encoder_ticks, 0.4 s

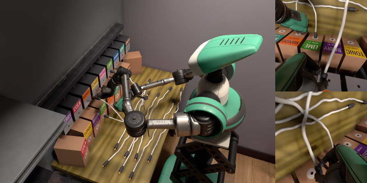R joints 47 19 -57 90 22 -68 -63, 582 -30 88, 74 -37 -56, -1 83 -56, 5, tips 15 33 124, 16 59 125, 7 46 62, -10 43 56, -23 42 51. L joints 88 25 -79 89 44 -92 -69, 621 125 289, 74 61 -29, 0 43 90, 4, tips 17 -34 124, 15 -61 126, 7 -45 62, -11 -44 56, -22 -42 51. Torso joints 276. Base. Camera 45 981 1264, 27 -68 -68, -93 -36 0
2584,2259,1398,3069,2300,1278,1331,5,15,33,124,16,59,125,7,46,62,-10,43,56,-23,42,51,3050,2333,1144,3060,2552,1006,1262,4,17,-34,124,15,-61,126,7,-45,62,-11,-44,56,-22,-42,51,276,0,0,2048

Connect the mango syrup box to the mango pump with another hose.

2583,2248,1401,3000,2313,1309,1321,0,16,51,118,19,41,118,7,46,62,-11,43,56,-22,41,51,3037,2342,1148,3012,2573,1027,1224,0,17,-53,117,19,-39,117,6,-45,62,-11,-44,56,-22,-42,51,276,0,0,2048
